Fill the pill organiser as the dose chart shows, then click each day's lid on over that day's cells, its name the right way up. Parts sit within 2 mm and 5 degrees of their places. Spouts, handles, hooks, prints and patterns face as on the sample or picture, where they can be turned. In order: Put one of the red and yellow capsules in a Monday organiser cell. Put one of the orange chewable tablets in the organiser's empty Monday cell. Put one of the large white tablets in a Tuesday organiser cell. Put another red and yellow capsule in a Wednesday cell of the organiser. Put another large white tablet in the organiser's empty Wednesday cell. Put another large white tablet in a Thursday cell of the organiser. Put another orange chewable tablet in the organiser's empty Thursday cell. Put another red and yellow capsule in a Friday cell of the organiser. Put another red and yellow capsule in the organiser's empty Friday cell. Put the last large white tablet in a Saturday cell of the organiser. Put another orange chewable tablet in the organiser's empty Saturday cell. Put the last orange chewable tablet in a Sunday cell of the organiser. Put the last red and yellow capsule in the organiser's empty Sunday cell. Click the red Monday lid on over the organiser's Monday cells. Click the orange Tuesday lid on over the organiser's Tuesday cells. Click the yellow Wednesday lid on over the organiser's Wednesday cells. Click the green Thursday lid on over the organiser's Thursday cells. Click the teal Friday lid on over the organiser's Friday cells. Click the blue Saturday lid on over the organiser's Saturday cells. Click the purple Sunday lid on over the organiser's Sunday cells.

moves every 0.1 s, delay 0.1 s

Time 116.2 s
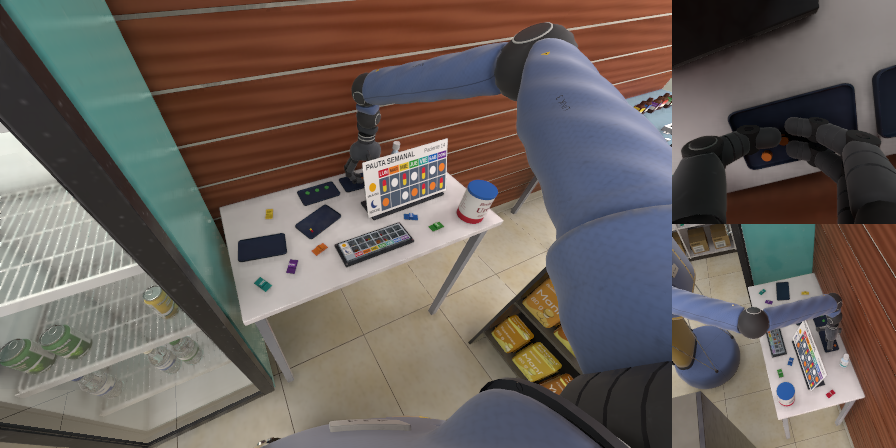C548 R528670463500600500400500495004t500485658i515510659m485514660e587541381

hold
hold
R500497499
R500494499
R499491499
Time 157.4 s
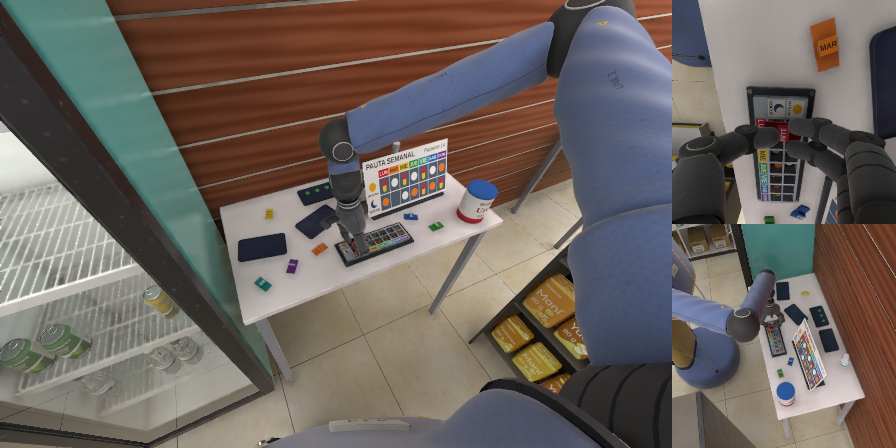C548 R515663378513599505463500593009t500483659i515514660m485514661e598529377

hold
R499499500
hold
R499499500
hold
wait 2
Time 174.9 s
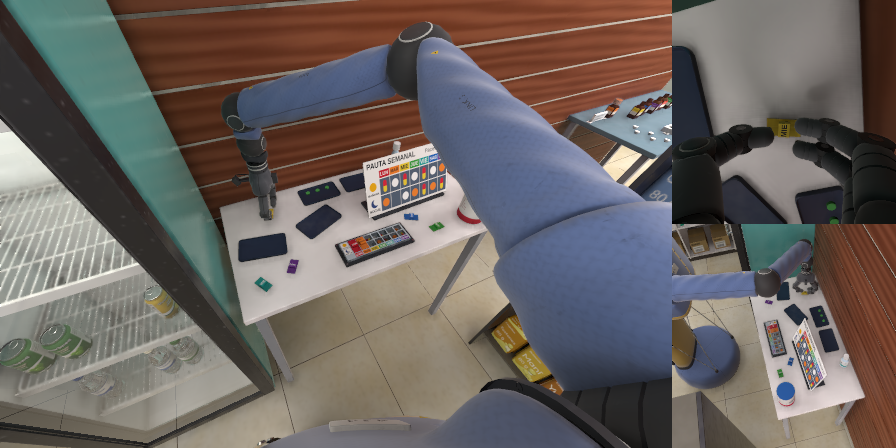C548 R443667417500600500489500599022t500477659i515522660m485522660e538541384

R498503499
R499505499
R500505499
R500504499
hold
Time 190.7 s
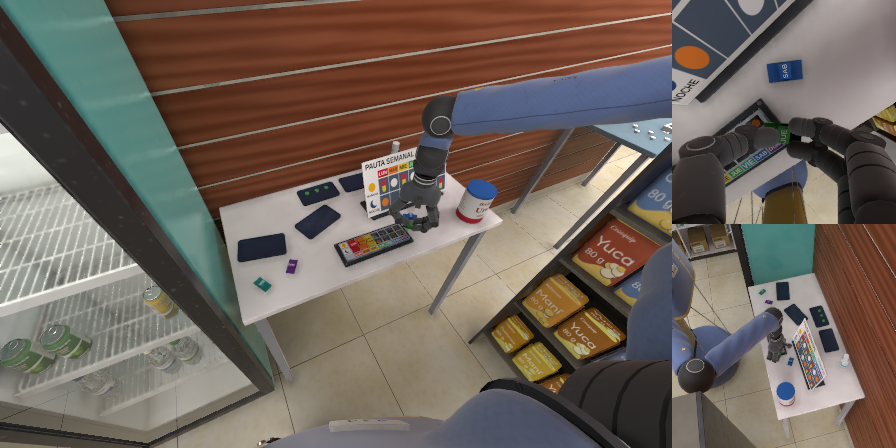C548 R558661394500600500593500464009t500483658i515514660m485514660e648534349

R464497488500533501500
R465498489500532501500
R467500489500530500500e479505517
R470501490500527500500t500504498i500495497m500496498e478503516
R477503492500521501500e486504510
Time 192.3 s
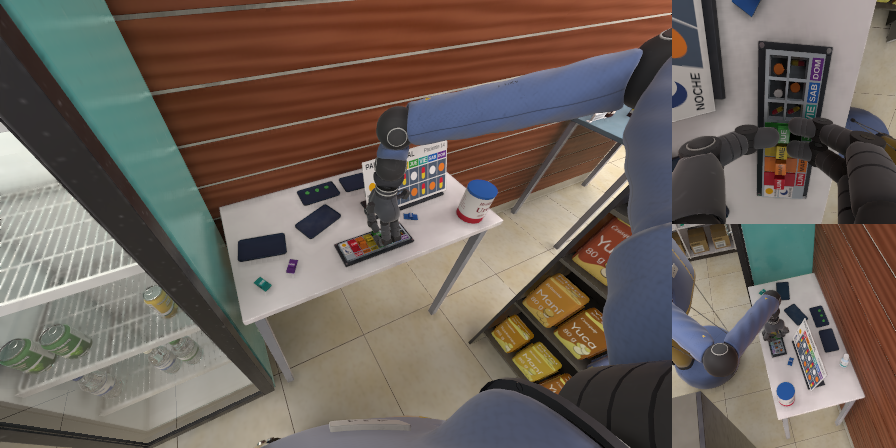C548 R534664387500600500541500409009t500483658i515514660m485514660e630537363

hold
R498500498500502500500
R497501498500503500500
R498502499
R499502499t500503499i500496498m500497498
Rt500501500i500499500m500499500
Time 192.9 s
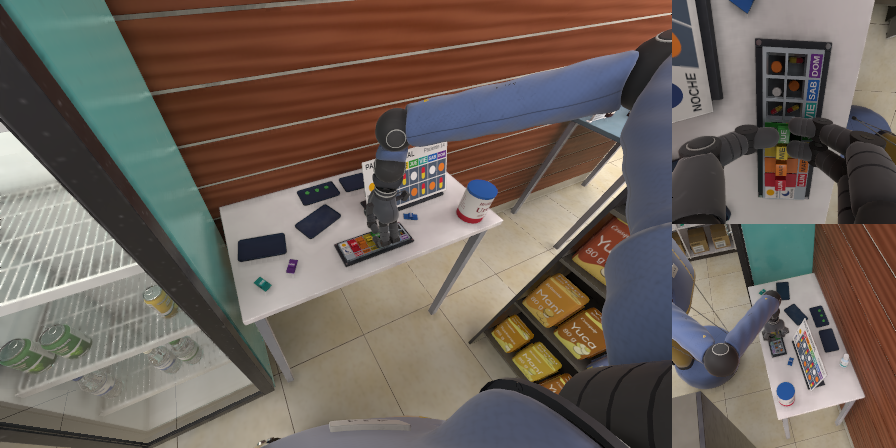C548 R533665386500600500538500408009t500483658i515514660m485514660e630538364

Rt500499500i500501500m500501500
Rt500498500i500503500m500503501
Rt500497500i500504500m500504501
Rt500497500i500504500m500504501
Rm500503500
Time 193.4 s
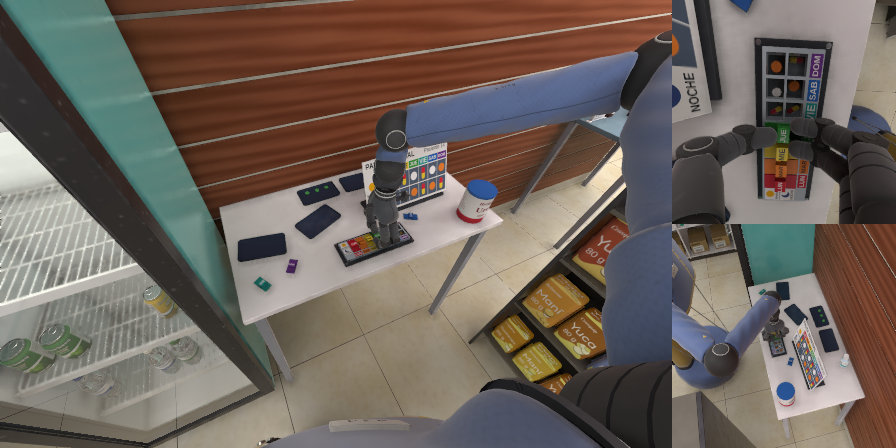C548 R533665386500600500538500408015t500480659i515517660m485517660e630538364

Ri500502500m500502500
R499499499
R499500499m500501500
R499502499500499500500
R499504499
R499507499
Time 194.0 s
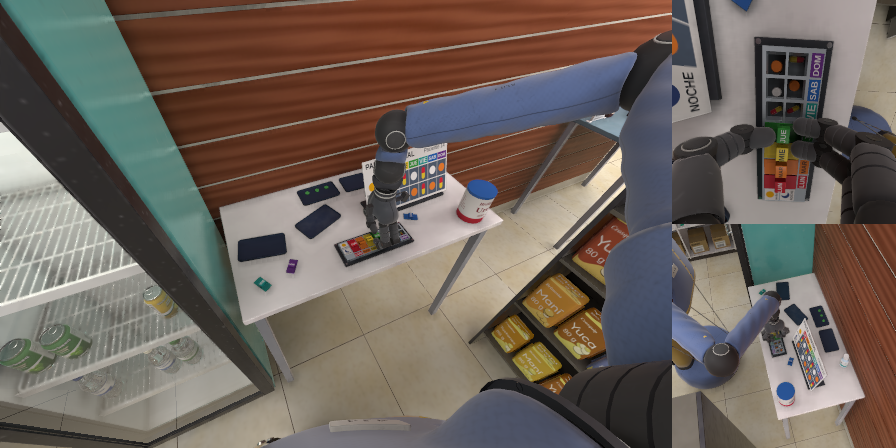C548 R533666386500600500539500408019t500478658i515520660m485520660e629539364

R499510499
R499512499
R500513499i500501501m500501501
R500514499t500502501i500499501m500499501
Rt500503500i500498501m500498501
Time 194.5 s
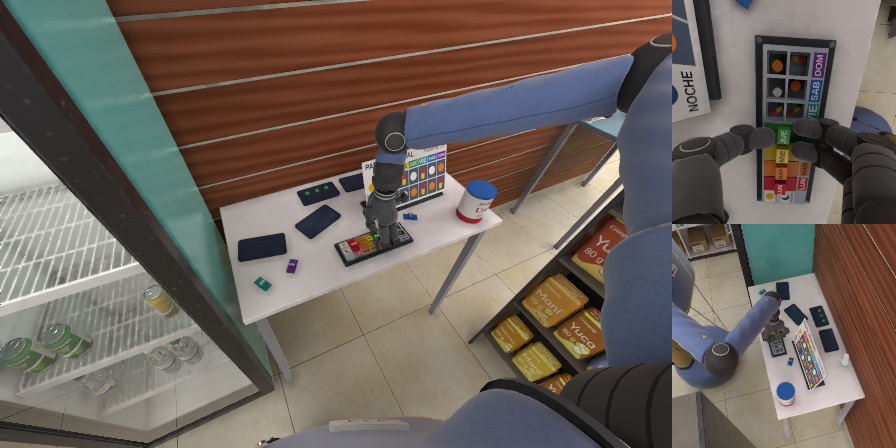C548 R533667387499600500539500408019t500478657i515520658m485520658e629540365

Rt500504500i500497501m500497501
hold
hold
hold
hold
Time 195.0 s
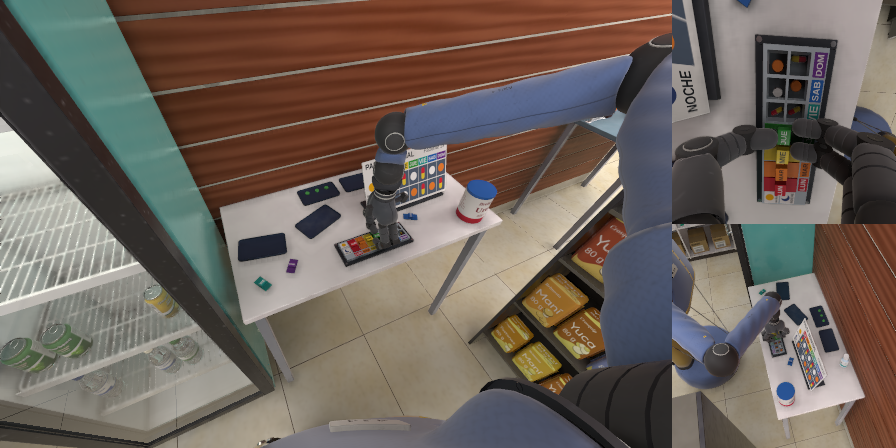C548 R533667388500600500539500408014t500482655i515518657m485518656e629540365

hold
R500505498
R500498498
R500492498
R498487498m500499501
R491486494501498500500t500499500m500500501e495491502
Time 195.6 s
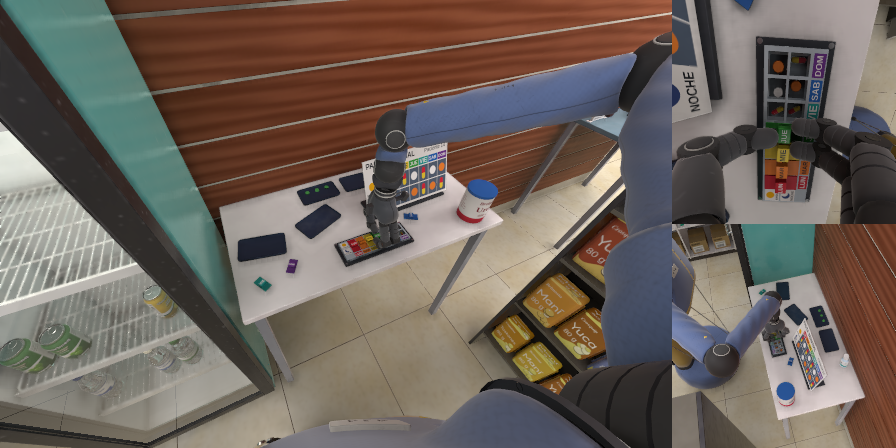C548 R533665386500600499539500408013t500482656i515518659m485518659e630539363

R483489490500496499500t500496502i500503501m500503501
R469493484500494499500t500495502i500504501m500504501
R457495480500493500500t500496502m500504501
R451497477500491500500i500502501e457499521
R448498475500490500500e454498521
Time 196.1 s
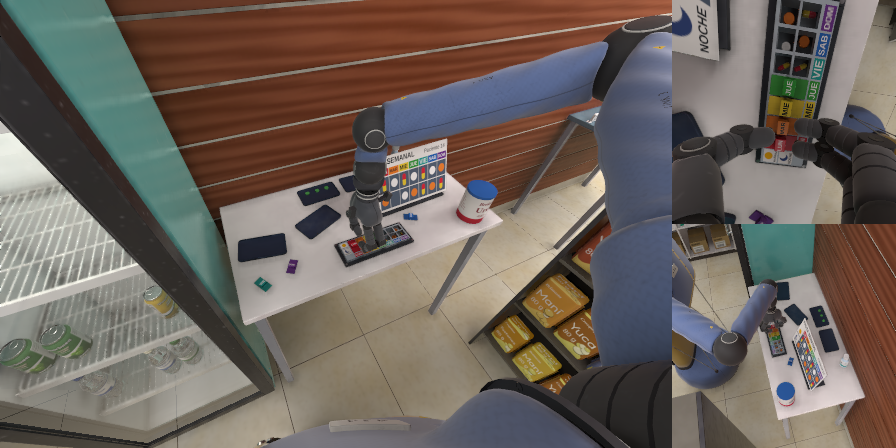C548 R518661379500600500548500412021t500478659i515521660m485521660e619536369

R447498474500490500500e451500520
R448499474500491500500e450503518
R448500475500491501500e450502516
R448501475500490501500
R447501475500490500500
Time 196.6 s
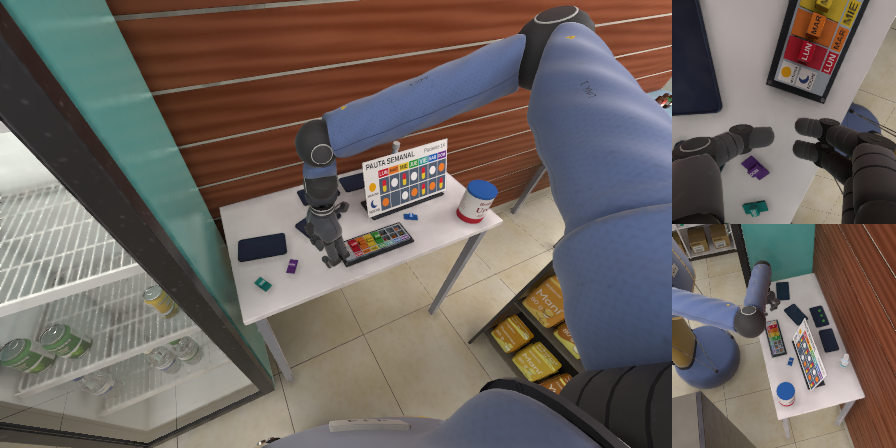C548 R490662366500600500563500423022t500477659i515522660m485522660e590536380

R447503474500491500500
R448502475500491501500e447506506
R449503475500490501500e446505503
R454504477500491500500e451506502
R459505479500493500500e456508500
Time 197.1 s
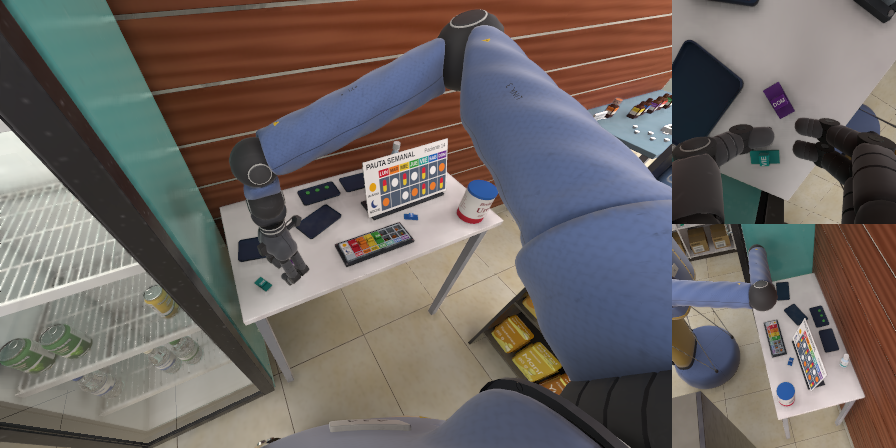C548 R462663353500600500576500436022t500477659i515522660m485522660e558537385

R468506484500494501500e468508499
R478506489500496501500
R488503494500498501500
R495502497
hold
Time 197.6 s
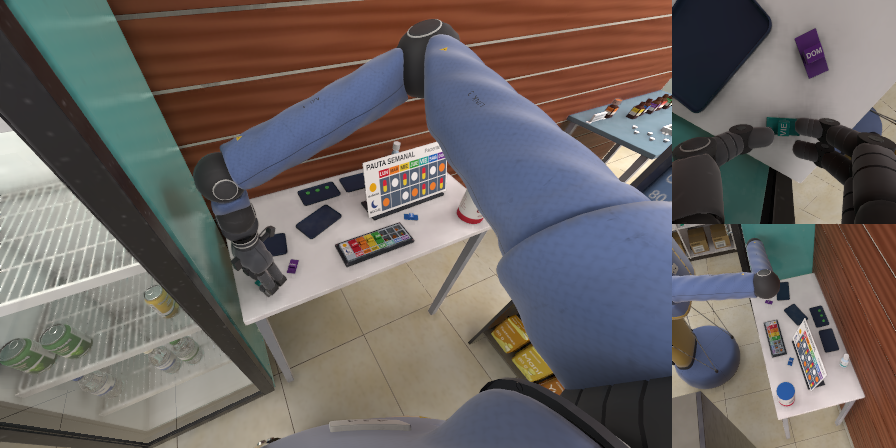C548 R449666347500600500581500442022t500477659i515522660m485522660e541540385

R500499499500500500500
hold
R499499499
hold
R500501501
R500503502500501500500
R500504501
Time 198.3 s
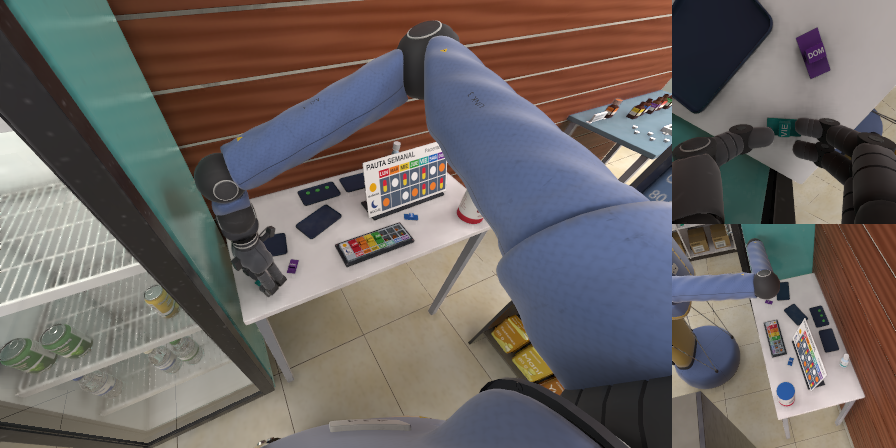C548 R449667348500600500581500442022t500477659i515522660m485522660e541541385

R500505499
R500505498
R499504499
R499502499
hold
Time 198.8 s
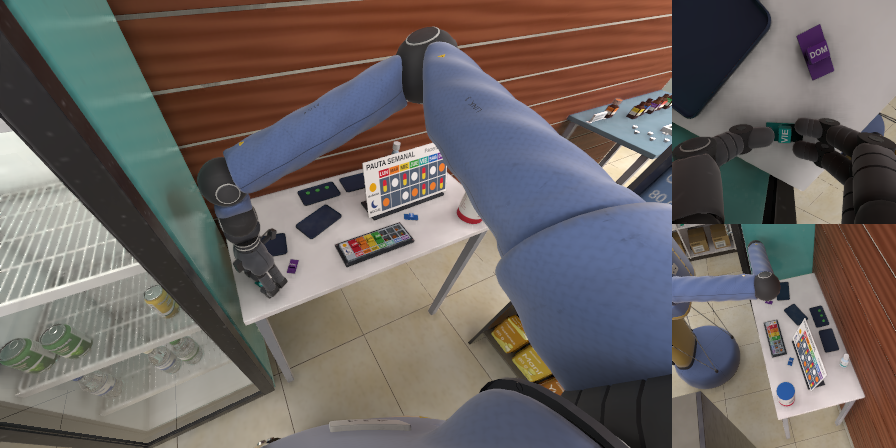C548 R449670348500600500581500441022t500477659i515522660m485522660e541543385

Rt500505500i500496500m500496500
Rt500506500i500495500m500495500
Ri500495500m500495500
Rt500503500i500495500m500495500
Rt500503500i500495500m500495500
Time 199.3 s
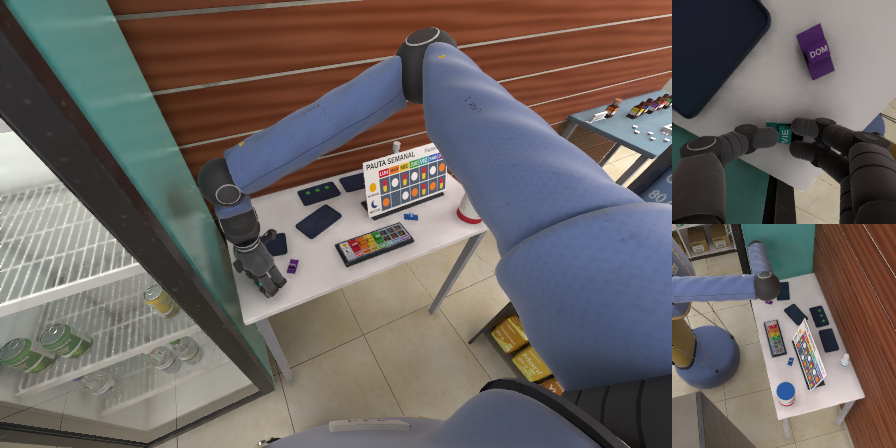C548 R449670348500600500581500441012t500482659i515517660m485517660e541543385

Rt500499500i500499500m500499500
Rt500500499i500499499m500499499
Rt500503497i500498498m500498498
R499499499t500504497m500497498
R499495499
R500492499t500504499i500496499m500496499
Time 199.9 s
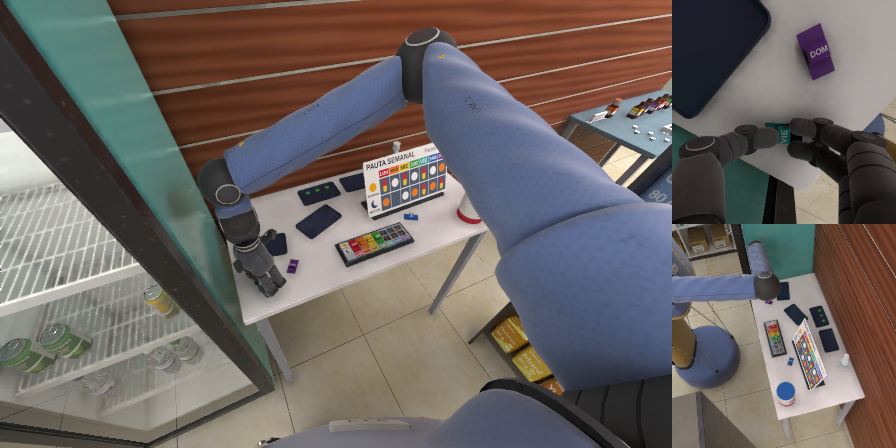C548 R449670348500600500581500441010t500483658i515515660m485515660e541543385

R500490499
R499490499
R499492499t500505498i500496498m500496498
R499495499
hold
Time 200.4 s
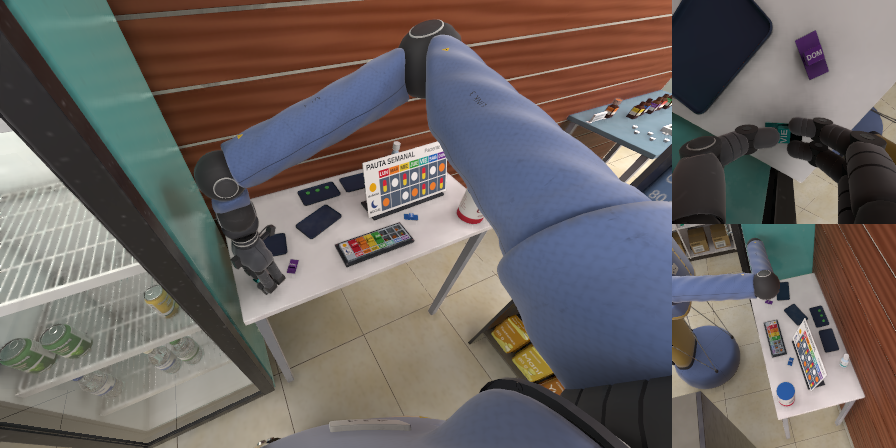C548 R449666348500600500581500441009t500483658i515515660m485515660e542540385

hold
hold
R507496502500502500500
R517494507500503500500
R529493513500505500500e533493501
R539493517500507499500
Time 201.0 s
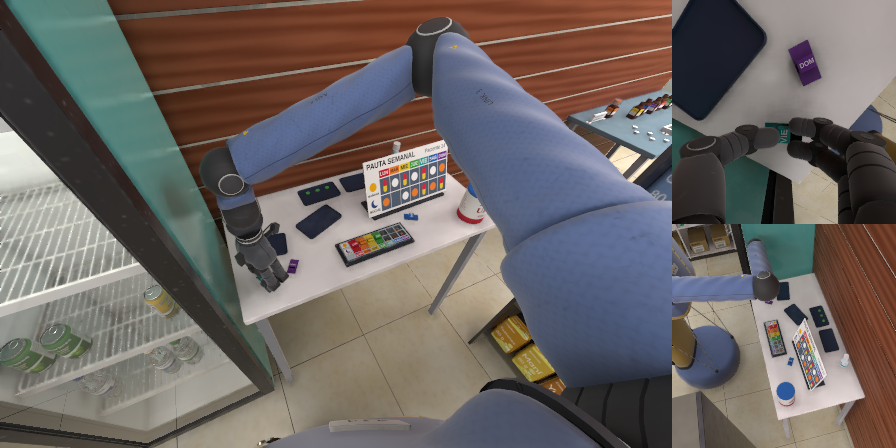C548 R453664350500600500579500439009t500483658i515515660m485515660e546539385

R545494520500508499500
R548496521500509500500
R549496522500509500500
R548496522500509499500e554495492
R547496521500509499500
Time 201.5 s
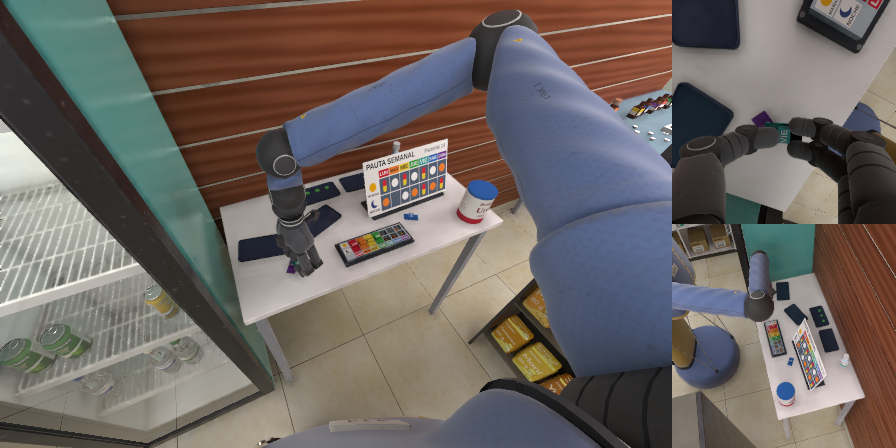C548 R477662361499600500569500428009t500483658i515515660m485515660e574537384

R547496521500509499500
R549497522500509499500
R549498522501509500500e553499483
R548498521501509500500
R547498521500508499500
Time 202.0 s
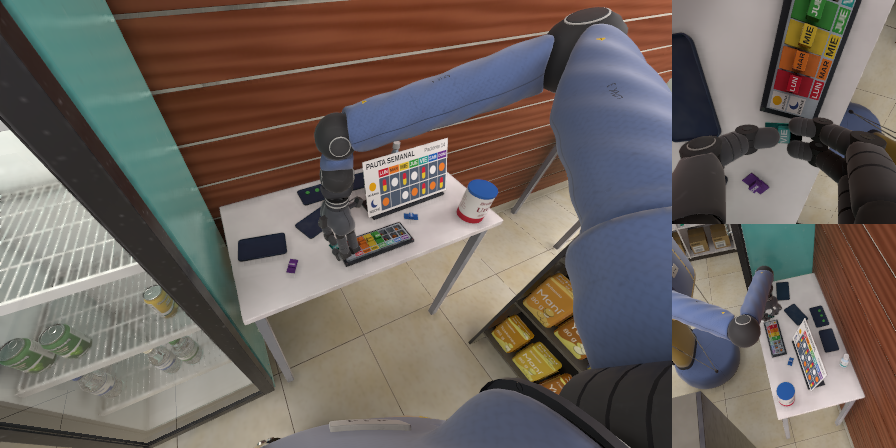C548 R504661373500600500556500417009t500483658i515515660m485515660e603535376

R548499522500508499500
R547499522500509499500e544500478
R544500519500508499500
R538501516501507499500
R529502513501506500500
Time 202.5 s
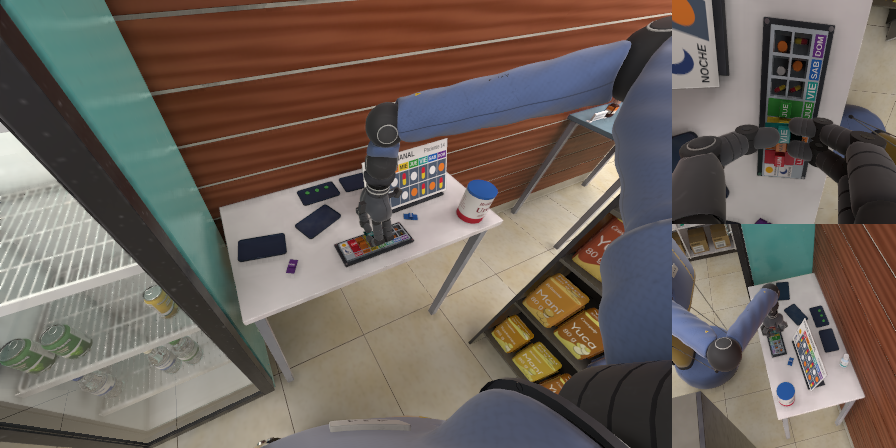C548 R529661385500600499542499409009t500483658i515515660m485515660e627536365

R520504509501504500500
R511505505500502499500
R504505501500501499500
R500503499
R499500499
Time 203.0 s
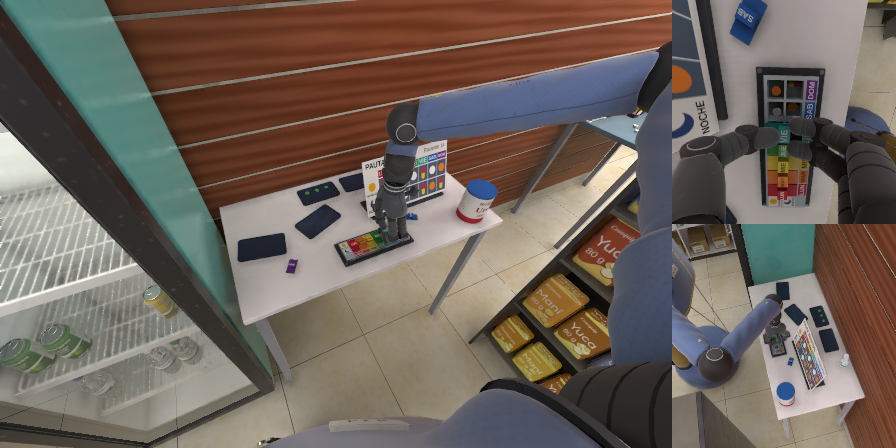C548 R539664389500600499536499407009t500483658i515515660m485515660e634538360

hold
hold
hold
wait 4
R499501498500499500500
R498502498500498500500
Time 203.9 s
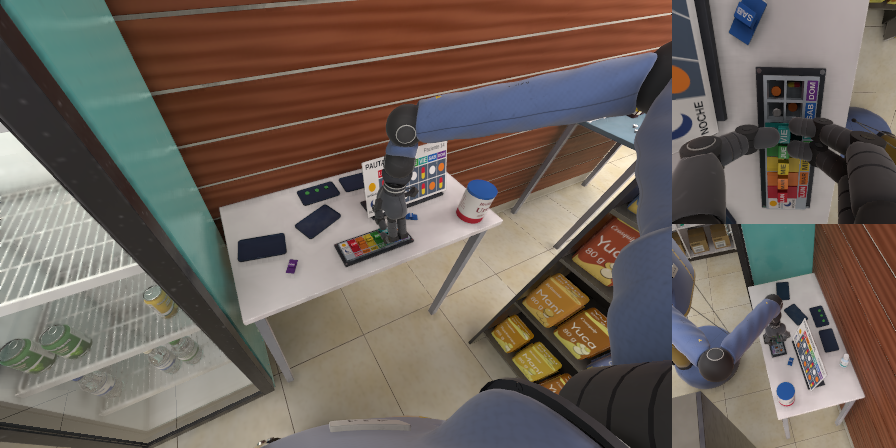C548 R539664389500600500536500407009t500483658i515515660m485515660e634538360

R498503499
R498504499t500503499m500497499
Rt500501499i500499499m500499500
Rt500499500i500501500m500500501
R499502499t500498500i500502500m500502502
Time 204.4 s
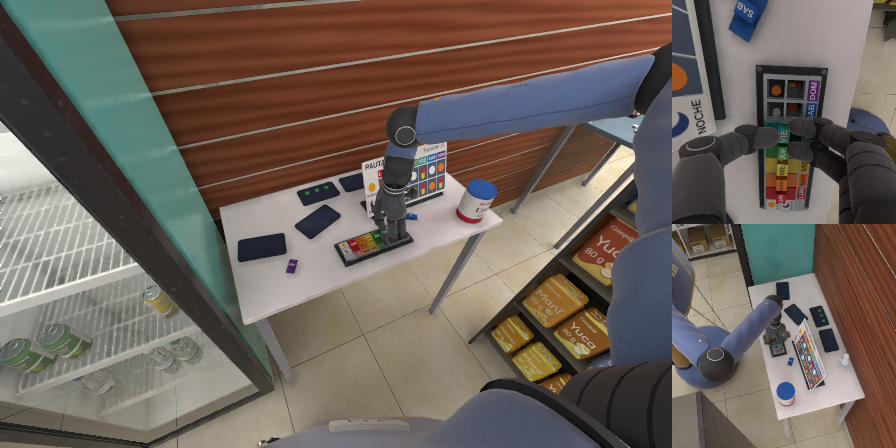C548 R539665390500600499537499407010t500482659i515515660m485515657e634539361

Rt500497500i500504500m500504502
Rt500497500
Rt500498500m500505503
Rm500505504
R499501498m500506505
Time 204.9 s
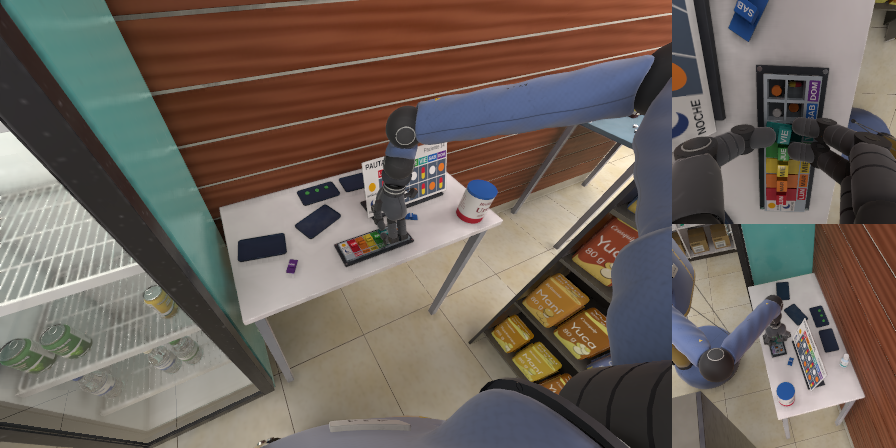C548 R539665390500600499537499407016t500479659i515519660m485515656e634539361

R499502498501499500500m500507505e500499500
R499504498501498500500
R499507498m500508506
R499510498m500509507
R499513498m500510508
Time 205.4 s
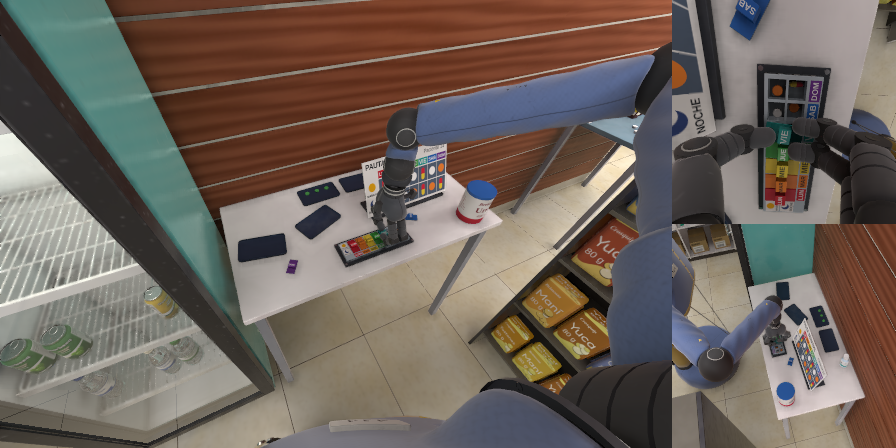C548 R539666390499600500539500408016t500479658i515519660m485516655e634539361

R499515498m500511509
R499515498i500502502m500511511
R499515498t500500501i500502502
R499515498m500512512
Ri500503503m500513514
hold
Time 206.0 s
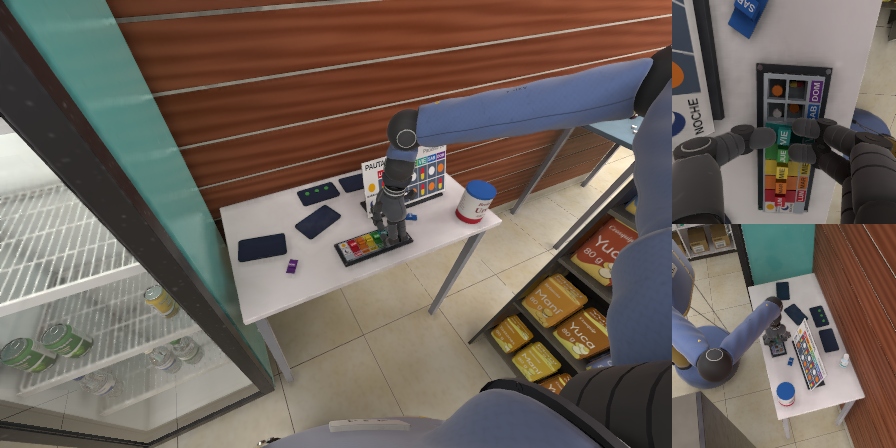C548 R539667391498600499539500408016t500479657i515518659m485516653e635540362

Rt500499502m500514515
R499516498i500503504m500515516
R499517498m500516516
R499519497i500504504
Rt500499502i500504504
Rt500499503
Ri500505505
hold
Rt500498503m500516516
R499521497i500505505
R499522497
R499523497
Ri500506506
hold
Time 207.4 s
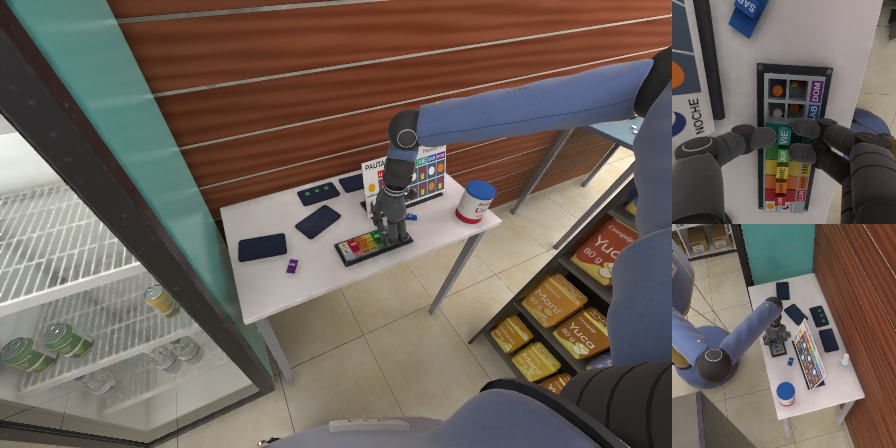C548 R539667391498600499539500408015t500480658i515519659m485516653e635540362

Rt500497503
R499521497i500507506
R499513497
R499503497i500507507
R499497497t500497503m500517516
R499494496t500500499m500517513
R499493496t500502498i500501500
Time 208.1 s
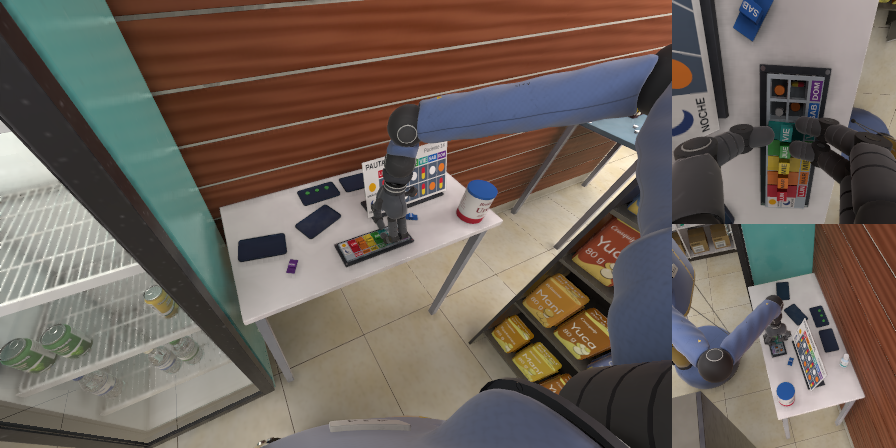C548 R539664390499600499539500408022t500477661i515524666m485518661e635539360

R499492497i500497496m500504501
R499491498t500501499i500496495m500491493
R500495498500500499500i500497496m500489492
Rm500493494
R499499500m500497497
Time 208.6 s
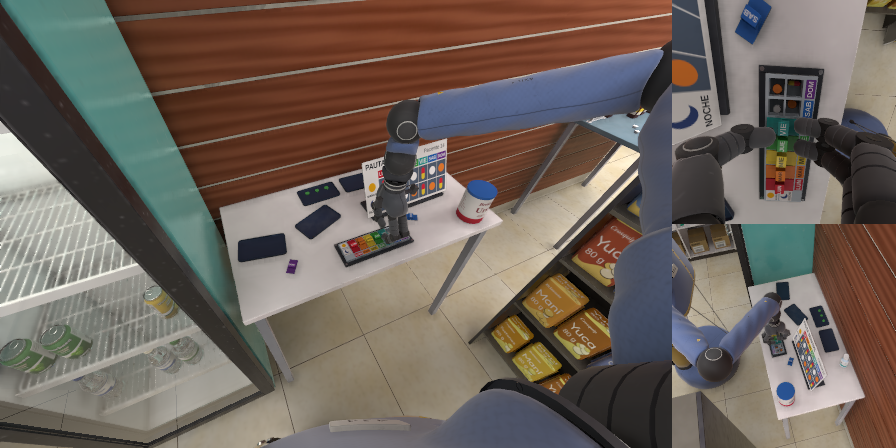C548 R539661389500600500539500408020t500478659i515520661m485522662e635537360

hold
hold
hold
R499502498e500500500
R499505498
R499507499
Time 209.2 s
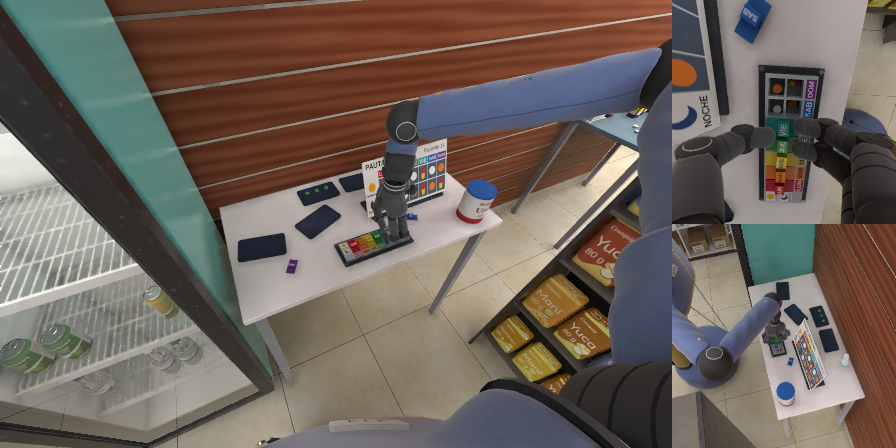C548 R539662389500600500539500408019t500479659i515520660m485520660e634537360

R500508499
R500508499
R500507499
R499507499
R499508499
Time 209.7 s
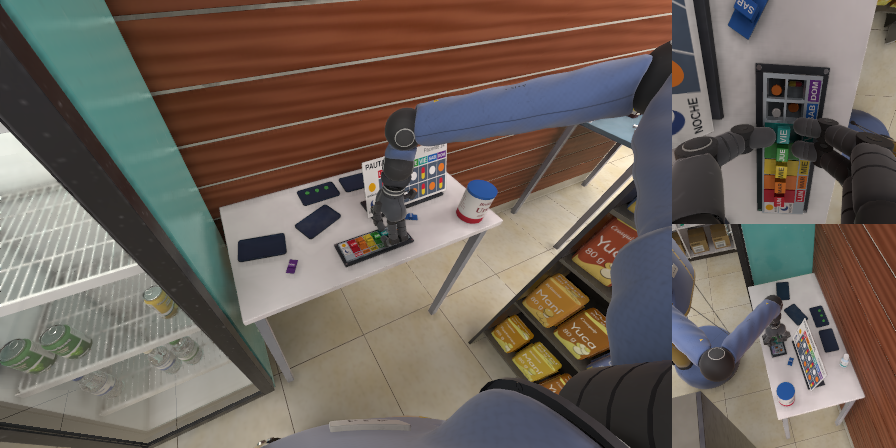C548 R539666389500600500539500408019t500479658i515520660m485520660e634539361

R499511499
R499513499i500499500
R500514499t500502500i500498500m500498500
R500514499t500504499i500496500m500497500
Rt500503500
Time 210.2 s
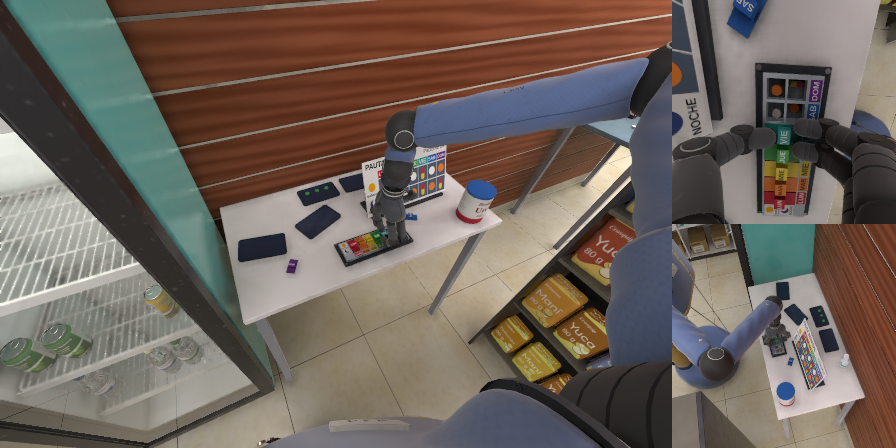C548 R539667390500600500539500408019t500479656i515520658m485521657e634540362

hold
hold
R499506499
R499499499
R499493498
R500487498501499500500e503492497
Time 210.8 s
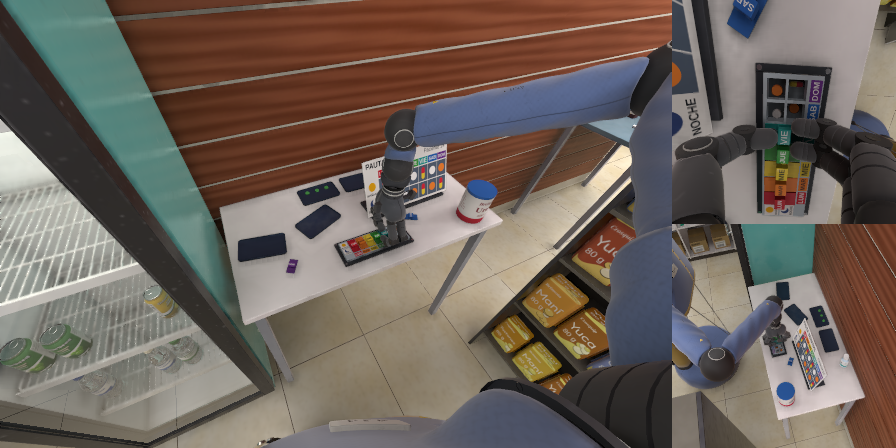C548 R539667389500600499539499408014t500481656i515517658m485518658e634540361

R503483501501496500500t500499501i500501501m500500501
R507484505501491499500t500497502i500504502m500503502
R515489512501483497500t500495502i500505502m500504502
R521492519502475497500i500504501
R525496522503470497500
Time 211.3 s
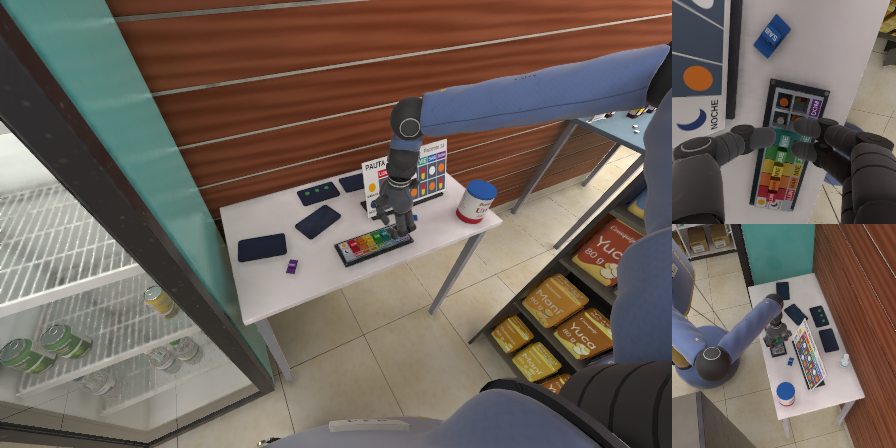C548 R544661394502600501556500417020t500478658i515520660m485521660e636536359

R528498523503469497500e512495490
R528500523504468497500e513496489
R526503522504469497500e514500489
R525506520504471498500
R522507518504475499500
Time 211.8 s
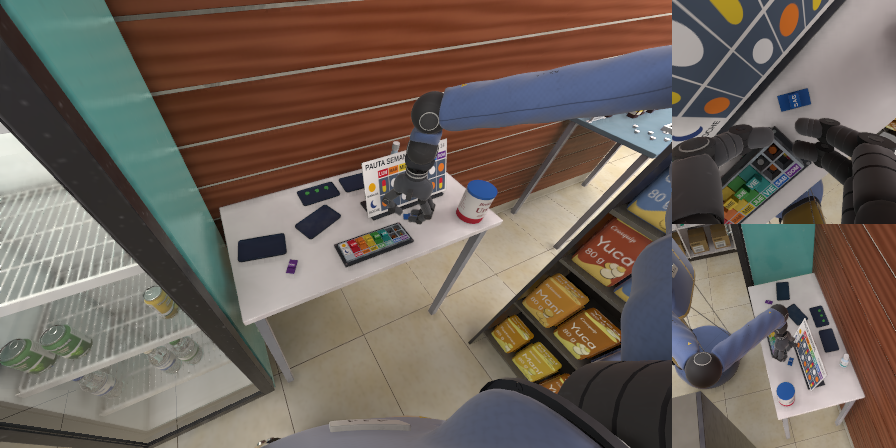C548 R559661406504600509593500463022t500477658i515522660m485521660e642533354

R517508514504481499500
R510509508503487499500
R504507503
R501503500501498500500
hold
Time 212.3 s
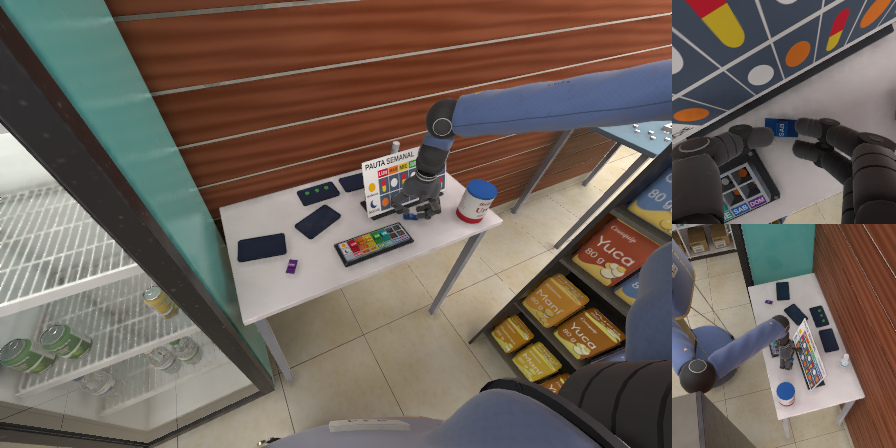C548 R566666412502599514599500488022t500477658i515522660m485521660e648536349

R500499499500500500500
R499499499
hold
hold
hold
R499499500503500499500
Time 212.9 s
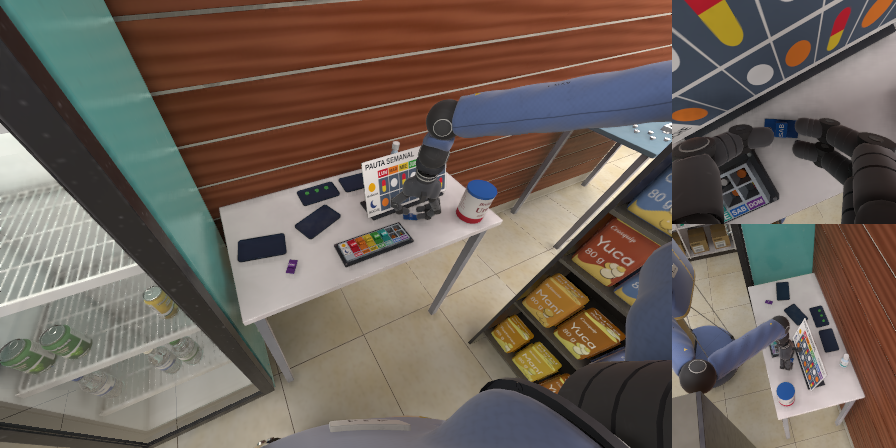C548 R566666412502599514599500488022t500477658i515522660m485521660e648536349

R498500500505501499500
R498502500504501500500
R499504499502500500500
R499504499
R499503499
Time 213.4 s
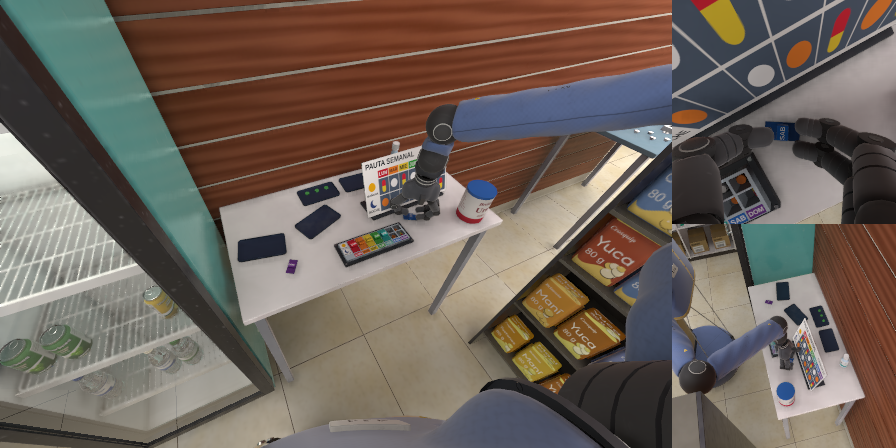C548 R566668413502598519599500488022t500477658i515522660m485521660e648537349

hold
hold
Rt500506500i500496500m500496500
Rt500507500i500495500m500495500
Ri500495500m500495500
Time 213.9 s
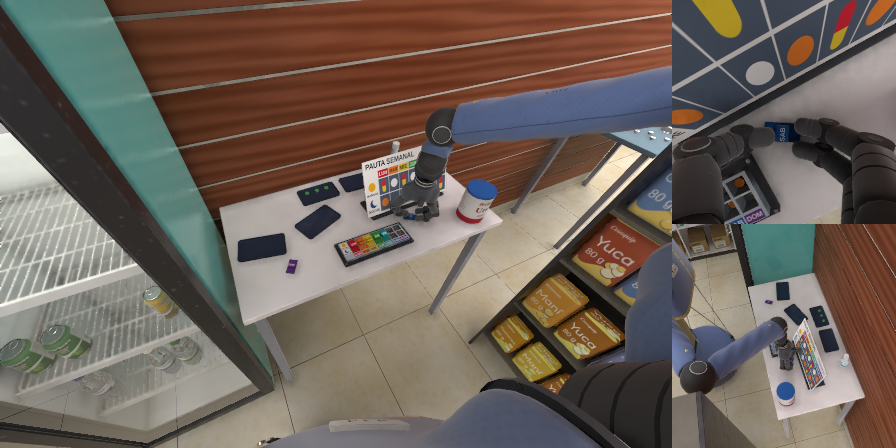C548 R565669413503598519599500488018t500480659i515520660m485520660e648538349

Rt500503500i500495500m500495500
Rt500502500i500495500m500495500
Rt500503500i500495500m500495500
Rt500499499i500499499m500499499
Rt500501498i500498498m500498498
Rt500503497i500497497m500497497
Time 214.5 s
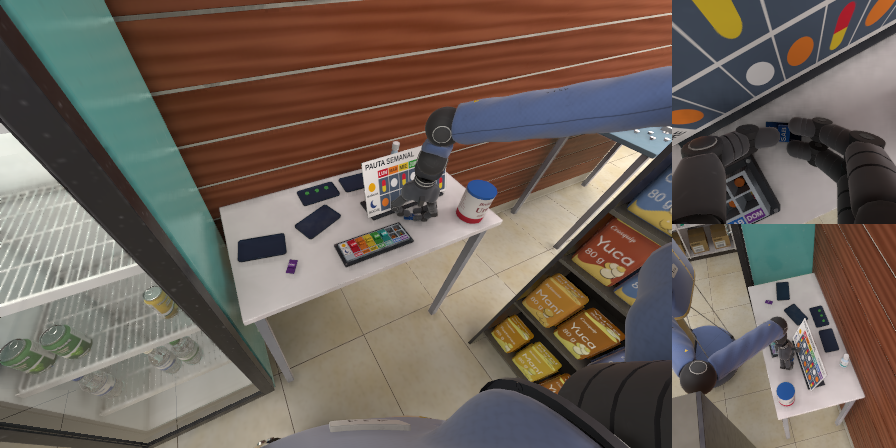C548 R565669413502598519599500488009t500483659i515514661m485514661e648538349

Rt500504498
hold
R499495499t500504498m500496498
R499492499
R499489499e500495499
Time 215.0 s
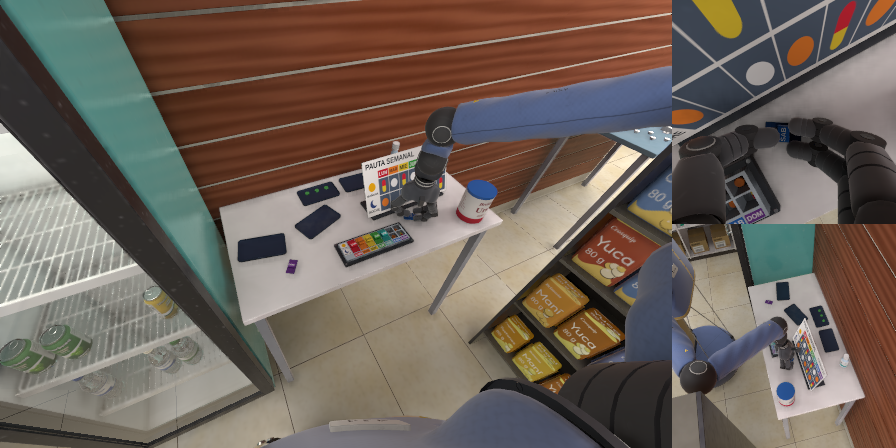C548 R565669413502598519599500488009t500483658i515514660m485514660e648538349

R500489499e501493498
R499492499e501499499
R499495499e500501500
hold
hold
